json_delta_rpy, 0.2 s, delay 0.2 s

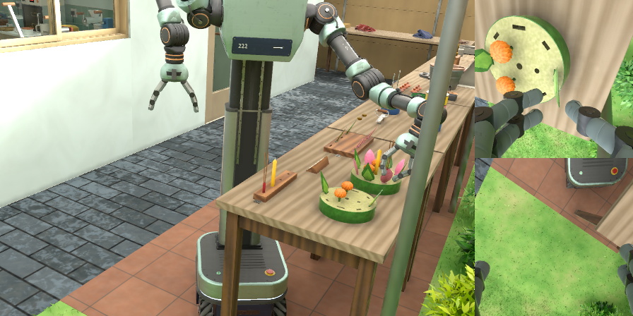R 402 -326 323, 0 0 -100, 0 100 0, 126, tips 0 -75 146, 12 74 147, -12 74 147. L 568 392 162, 1 -42 -91, 53 78 -35, 22, tips 0 20 146, 12 -19 146, -12 -19 147. Base. Camera 1948 -302 763, -92 12 -37, 10 99 6

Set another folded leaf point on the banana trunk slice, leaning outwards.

{"left": {"position": {"x": -21.8, "y": 0.3, "z": 19.5}, "rotation": {"roll": 2.7, "pitch": -2.9, "yaw": -0.2}, "grip": 0.18}}
